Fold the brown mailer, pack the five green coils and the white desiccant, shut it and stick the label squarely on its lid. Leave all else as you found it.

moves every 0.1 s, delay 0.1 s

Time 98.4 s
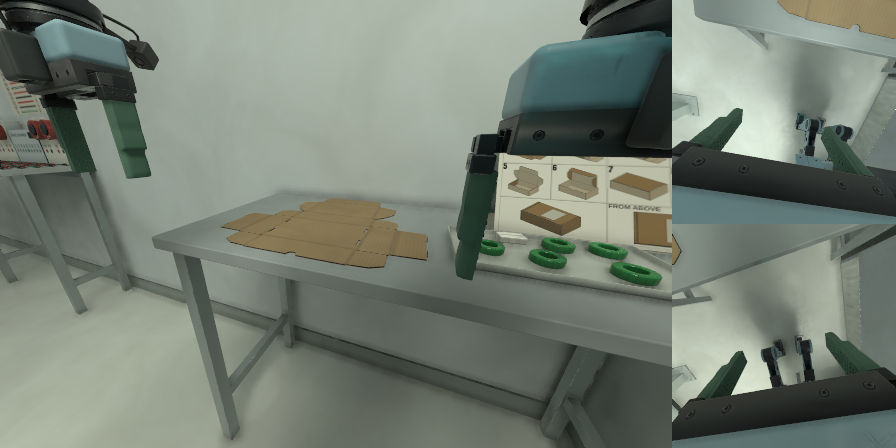C519 R538521280500600500592501460110e593502239 L434507319500600500592500460110e392480261 E524520

hold
R500499500 L500499500
R500496500e499497500 L500496500e499498501
R499492499e499493499 L500493499e497495501
R499489499e499490498 L499489499e497491501
R500487499e498487497 L499486499e498487500
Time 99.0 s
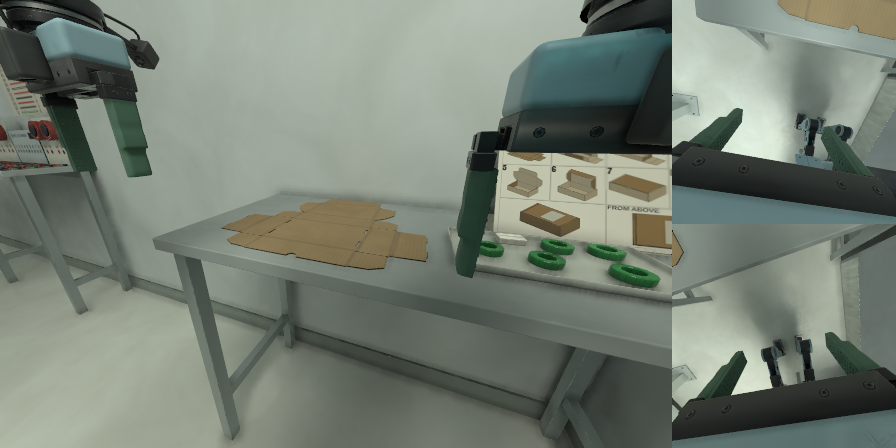C519 R538521281500600500592501460110e593502239 L434507319500600500592500460110e391481261 E524520

R500484500e498483496 L500484499e498484500
R500481500e497480495 L500481499e498480499
R500477499e497478495 L500477500e499477499
R500474499501500500500e496476495 L500474500501500500500e500476499
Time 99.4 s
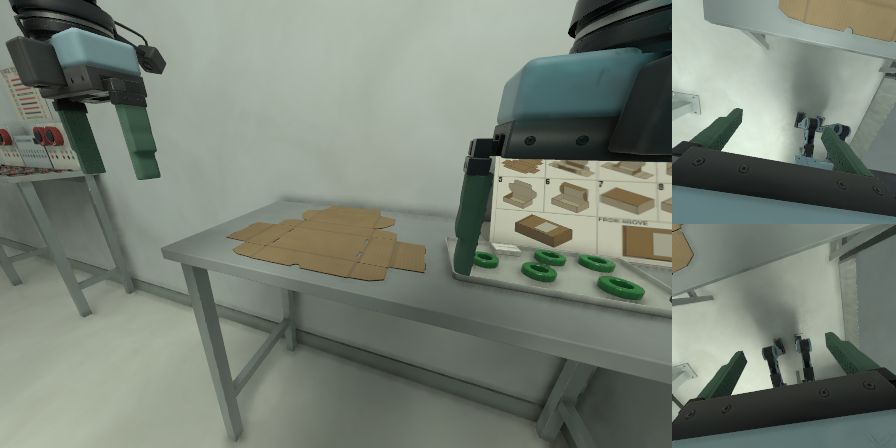C519 R539522283500600500592501460110e593503241 L435508321500600500592500460110e392482264 E524520

R500472500e494475495 L500472500e501476498
R500476500e495477496 L500476500e501477498
R500479500e496478496 L500479500e500477498
R500480500e497479496 L500480500e500478498
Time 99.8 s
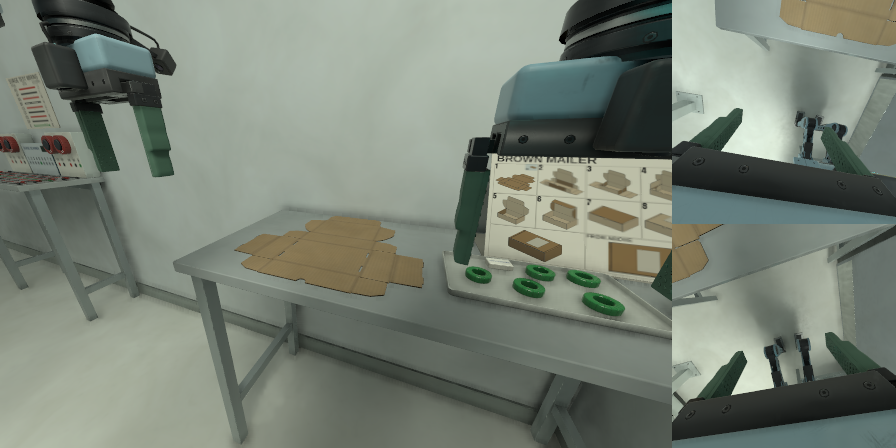C519 R541521287500600501592501460110e592504242 L436508325500600501592501460110e394483267 E524520

R500479500e496479496 L500479500e500478498
R500479500e496479496 L500479500e500478499
R500479500e496478496 L500479500e500478499
R500480500e497479496 L500480500e500479499
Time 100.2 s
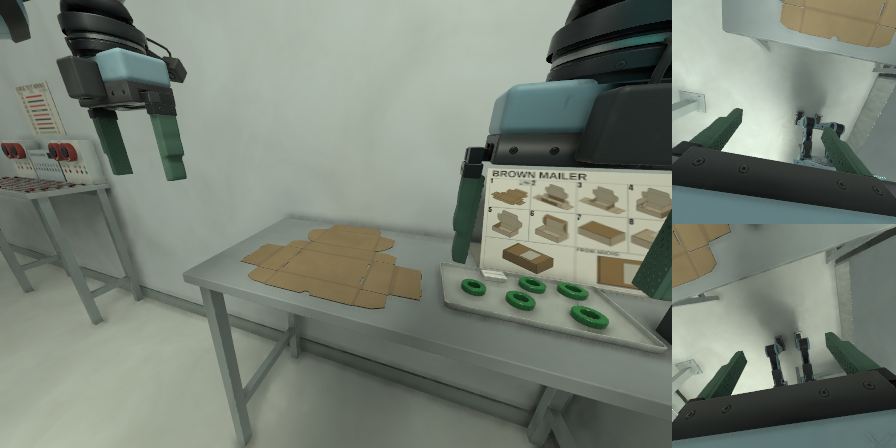C519 R542523290499600501592501460110e592506244 L438509328500600501592501460110e396484270 E524520

R500482500e497480497 L500481500e500479499
R500480500e497479497 L500480500e501479499
R500480500e496479497 L500480500e501479499
R500479500e496479497 L500479500e501479499
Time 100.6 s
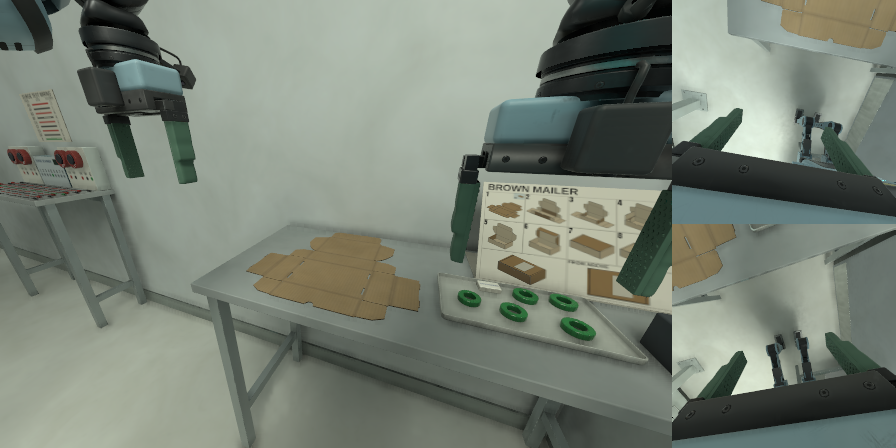C519 R544524293499600501592501460110e592507245 L439510331500600501592501460110e397485273 E524520

R500479500e496479497 L500479501e501479499
R500480500e497479497 L500480501e501480499
R501479501e496479497 L500480500e501480500
R501479501e496479497 L500479500e501480499
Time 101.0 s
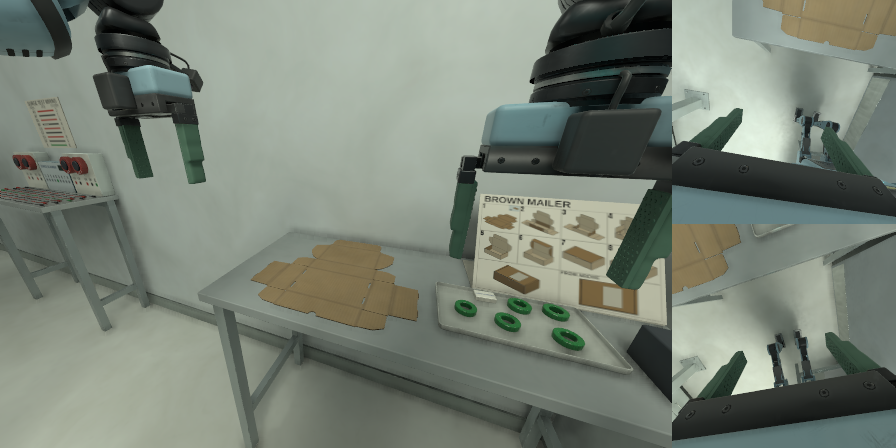C519 R545525296500600501592501460110e592507247 L440511334500600501592501460110e399485275 E524520

R500480500e497479497 L500480500e501480499
R500481500e497480497 L500480500e501481500
R500480500e497480498 L500480501e501481500
R500479500e496479498 L500479501e502480499
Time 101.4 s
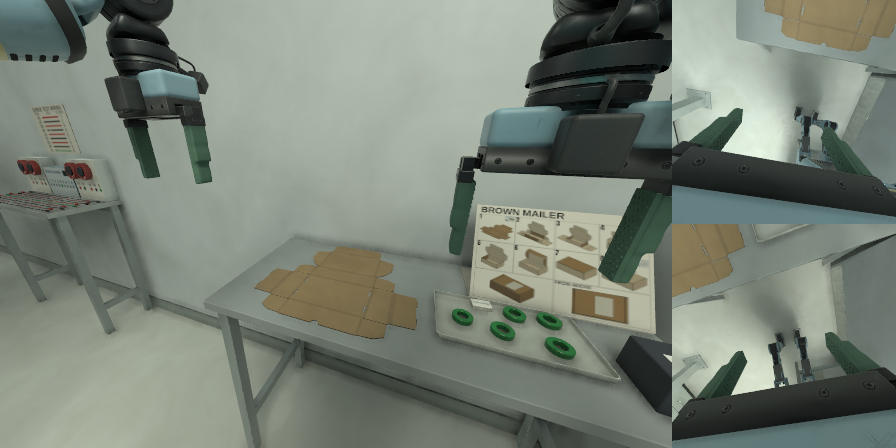C519 R546525298499600501592501460110e592507247 L441511336500600501592501460110e401486277 E524520

R500479500e496479497 L501479500e502480499
R500480500e497480498 L500480499e501481499
R500479500e496479498 L500479500e501481499
R500479500e497479497 L500479500e501481500
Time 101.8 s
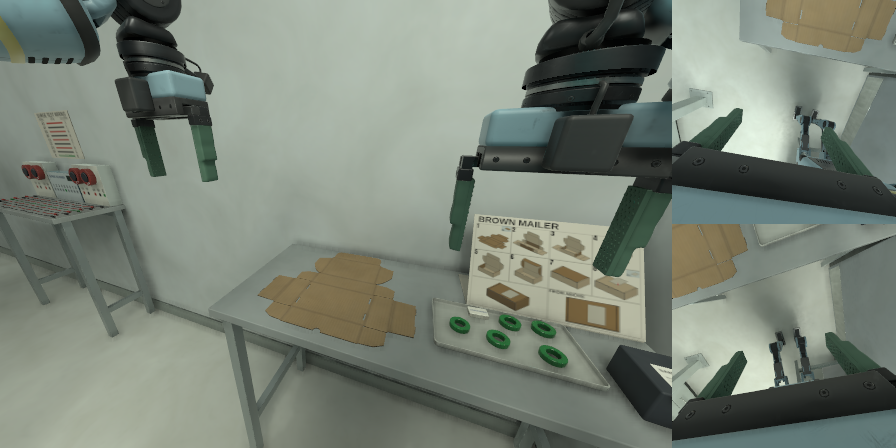C519 R547525300499600501592501460110e591507249 L442511338500600501592501460110e402486279 E524520

R500479500e497479498 L500479500e501480499
R500479500e497479498 L500479500e501479499
R500478499e496478497 L500478500e500479499
R500478499e497478497 L500479500e500479498
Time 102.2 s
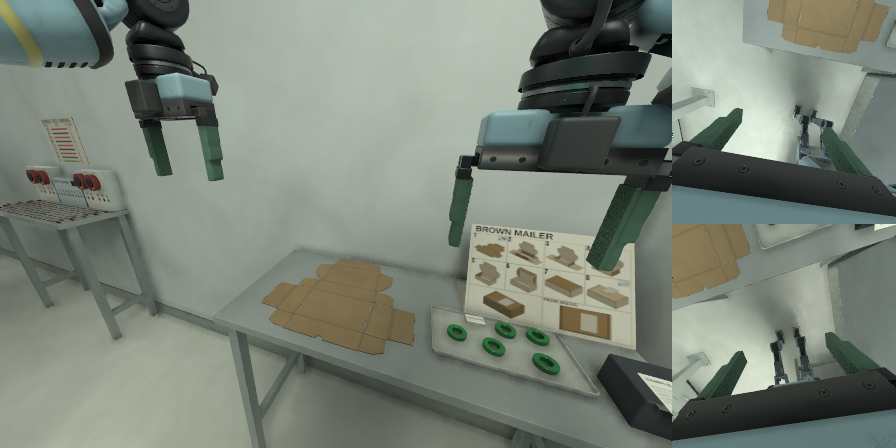C519 R548525303499600501592501460110e591508250 L443511341500600501592501460110e404487281 E524520

R500478500e496478497 L500478499e500478498
R500478500e496477497 L500477499e500477497
R500477500500500499500e496477496 L500477500e501476497
R500476499e495476496 L500477500501500499500e501476497
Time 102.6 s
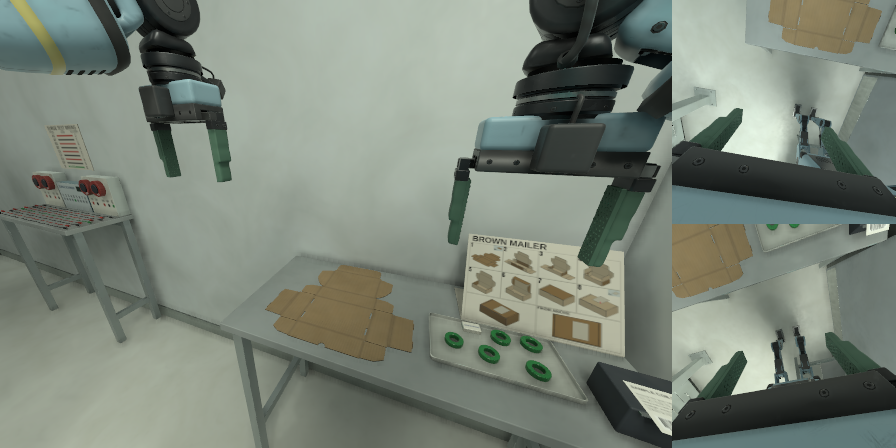C519 R549526306500600501592501460110e591509252 L445512344500600501592501460110e406488284 E524520

R500478499e495478495 L500478500e501478497
R500481500e495481496 L499480500500500500500e501479498
R500481500e495481496 L500481500e502478498
R500483501e495481495 L501483501e501478497
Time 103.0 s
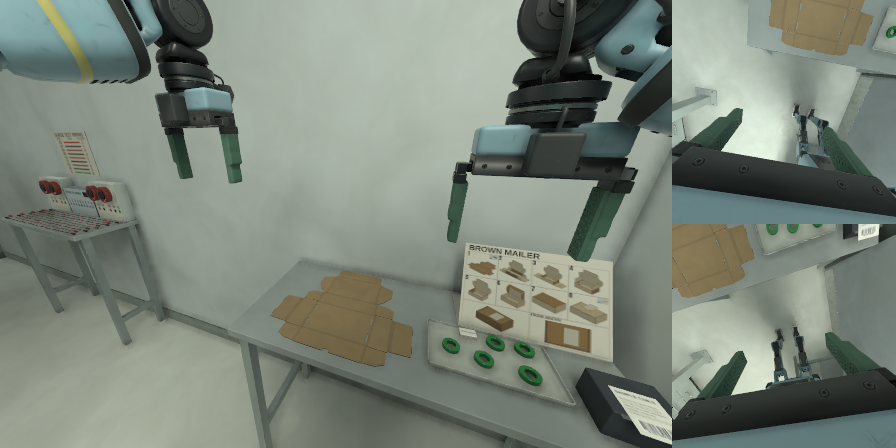C519 R552528311500600501592500460110e591510255 L447514349500600501592500460110e409489288 E524520

R500487501e495482494 L500487501e501480498
R500490501e495486495 L500490501e501485499
R501494501e496493497 L500495501e502491501
R501498502499500501500e497497499 L501498502499500500500e502497502
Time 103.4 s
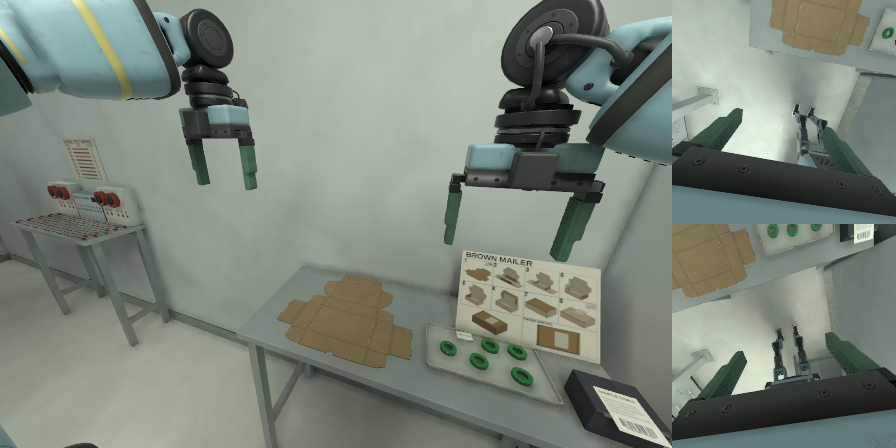C519 R555532319500600501592500460110e592513260 L450518357500600501592500460110e413491295 E524520

R501500502e498499500 L501500502e502500503
Le501500501
hold
R499497498
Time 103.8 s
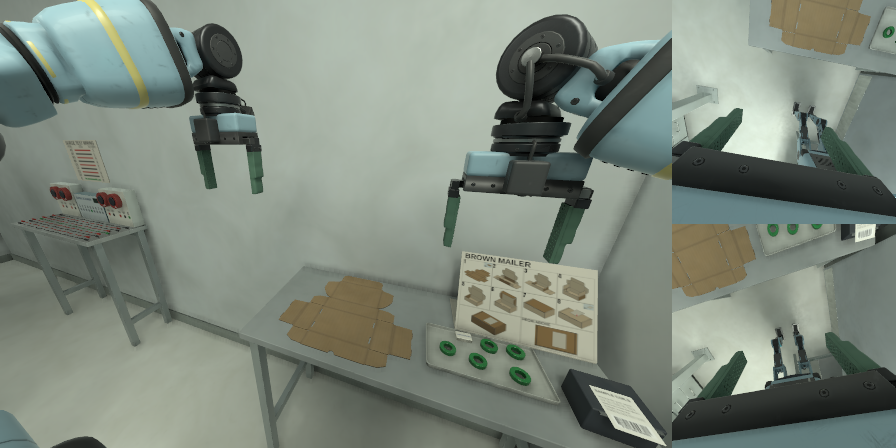C519 R556534321499600500592501460110e591514262 L451520359500600500592500460110e414492297 E524520

hold
hold
B503503500
B508507501
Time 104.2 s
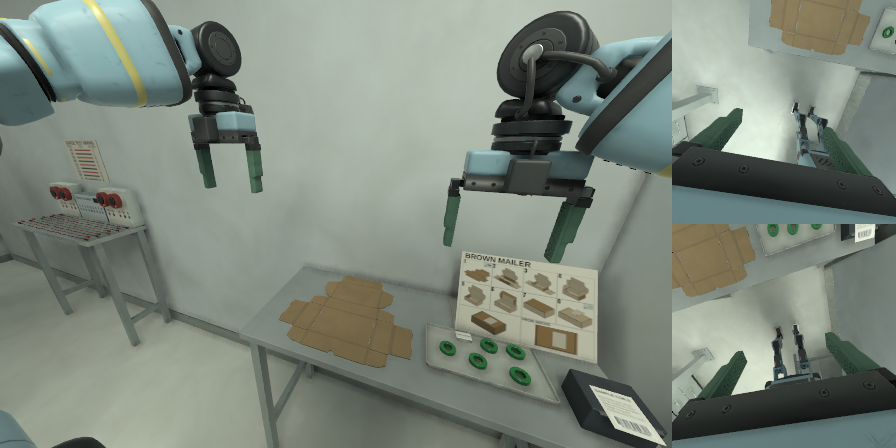C519 R556533320499600500592501460110e592514262 L451520359500600500592500460110e414492297 E524520

B514512502
B519517502
B524521503
L499500502 B528525503
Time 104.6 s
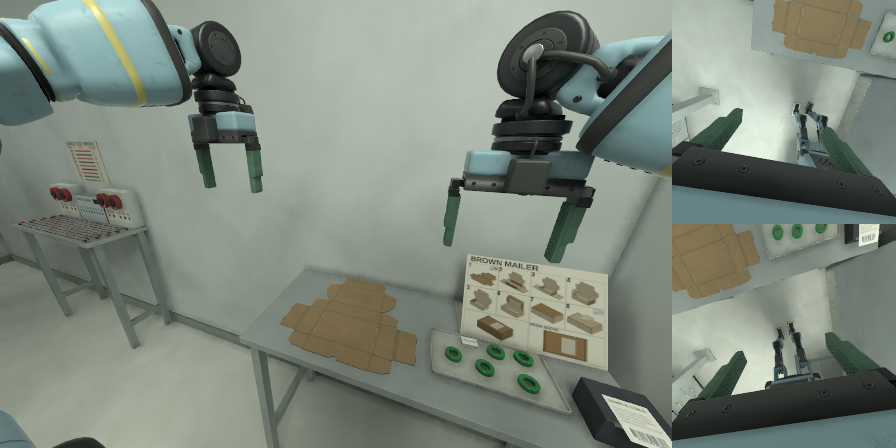C519 R556533320499600501592501460110e591514262 L451519359500600500592500460110e414492297 E524520

B532528504
B536531504
B538534504
B540536504
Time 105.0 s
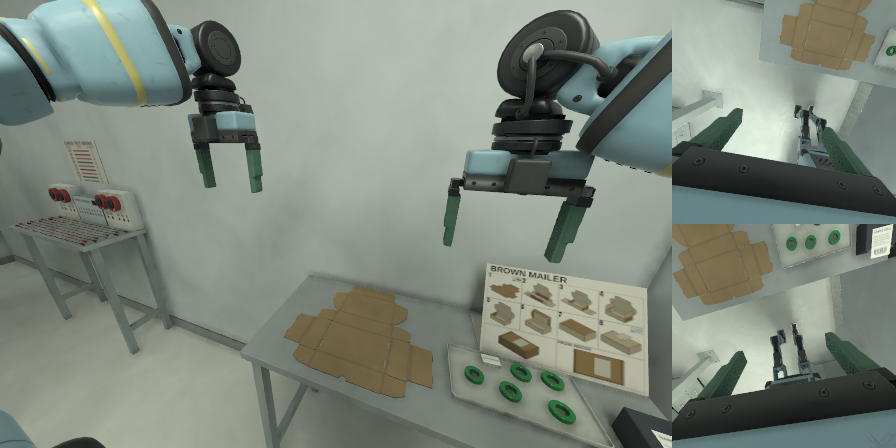C519 R556533320499600501592501460110e592514262 L451519359500600501592500460110e414492297 E524520

B542537505
B543537506
B543538505
B542537505
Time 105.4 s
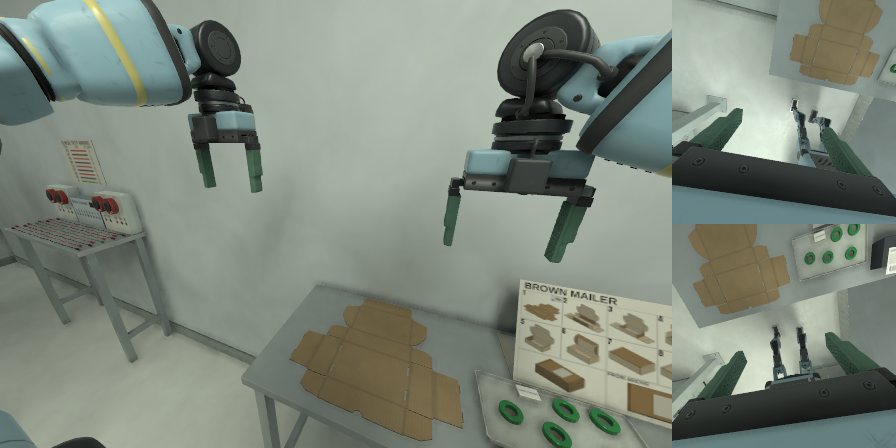C519 R556533320499600501592501460110e592514261 L451519359500600500592500460110e414492297 E524520

B541536505
B539534505
B536532504
B532529503
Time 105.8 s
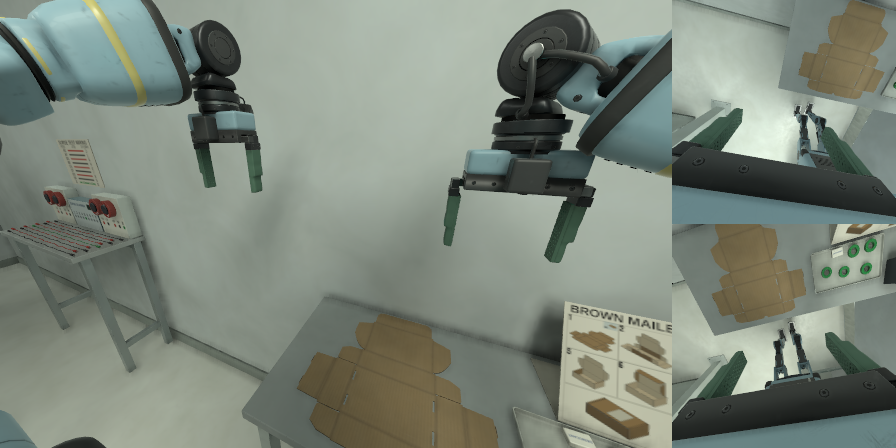C519 R556533320499600500592501460110e592514261 L451519359500600500592500460110e414492296 E524520

B529526503
B525522503
B520518503
B515513502
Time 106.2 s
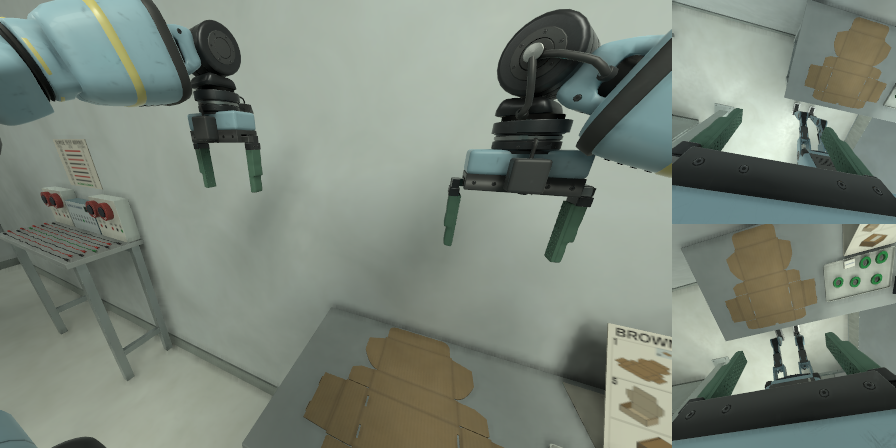C519 R556533320500600500592501460110e592514261 L451519359500600500592500460110e414492296 E524520

B510508501
B505504500
hold
hold
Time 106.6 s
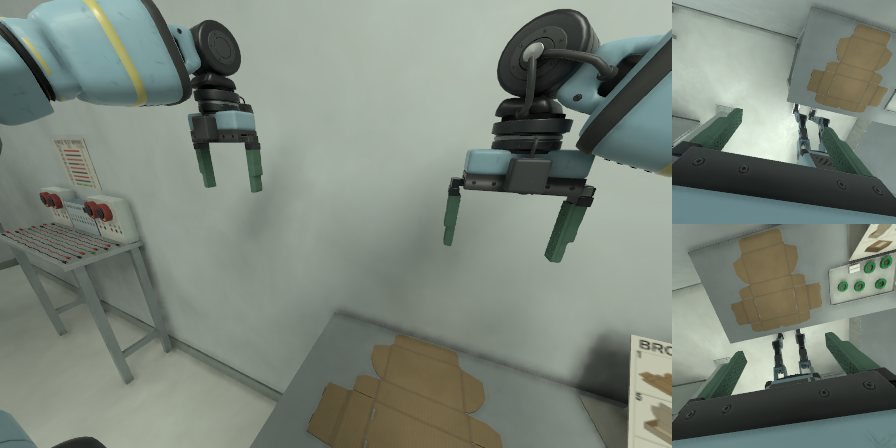C519 R556533320500600500592501460110e592514261 L451519359500600500592500460110e414492296 E524520

hold
hold
hold
E495503
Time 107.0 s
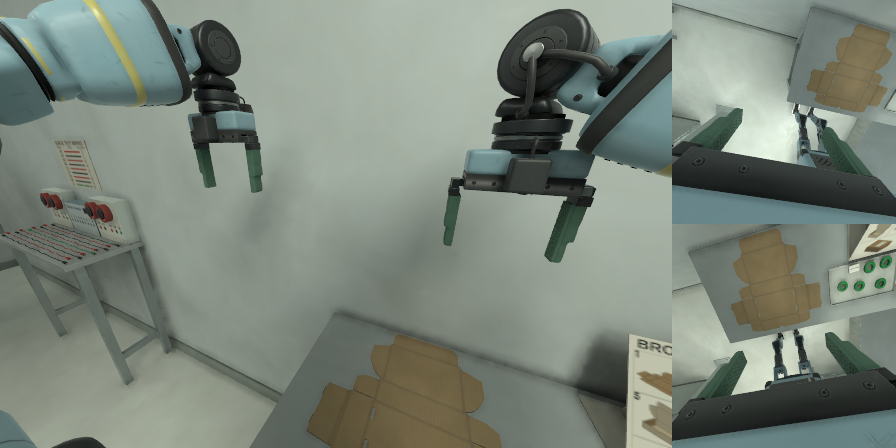C519 R556533320499600501592501460110e592514262 L451519359500600500592500460110e414492297 E524520

E473512
E441527
E408541
E388551
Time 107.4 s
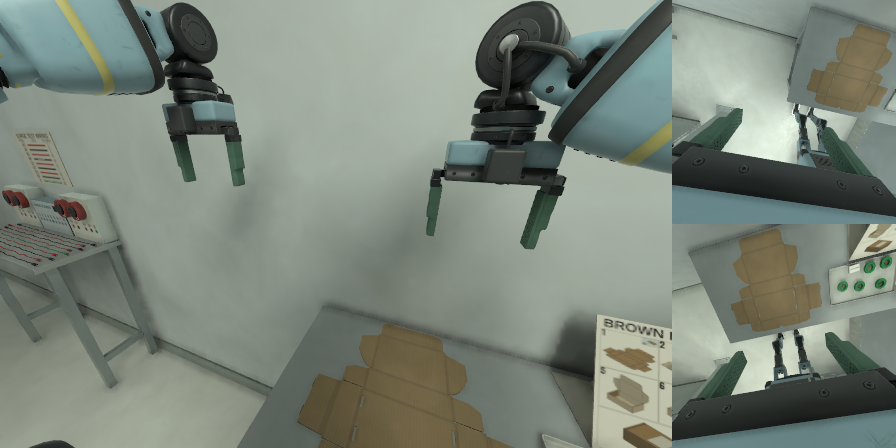C522 R547532325499600500595501469110e588513270 L439518353500600500595500469110e408491288 E518523

E387551
E405543
E438528
hold
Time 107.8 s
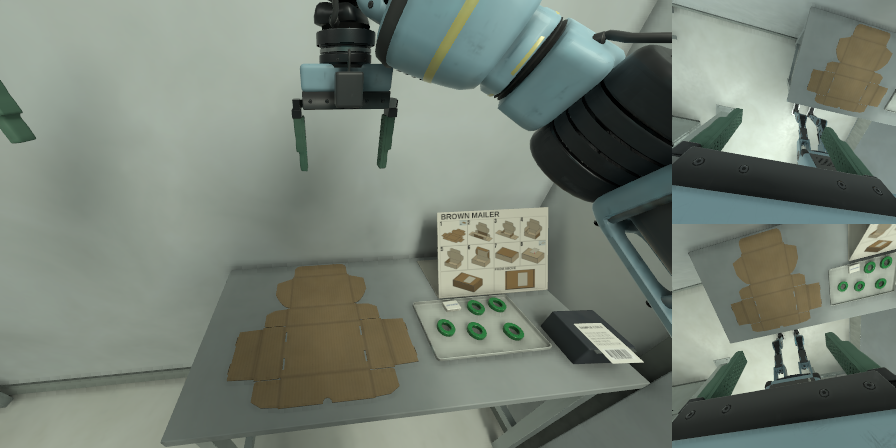C534 R498528337499600500599501515110e560508306 L389514314500600500599500515110e391487241 E492535

hold
hold
hold
hold
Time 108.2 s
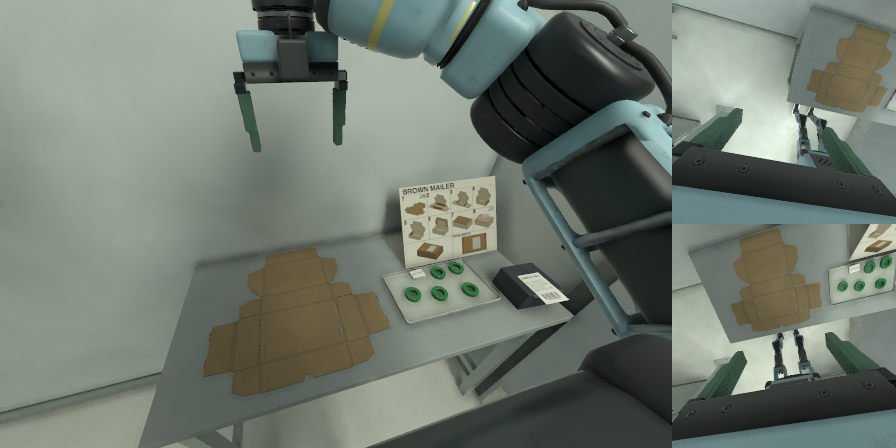C537 R486527336499600500597501526110e551507312 L381513301500600500597500526110e390486230 E485537

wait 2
R499500500
R498501499499501501500
R495503497498502503500
R492505495496502505500
R490506494494503506500e502502502
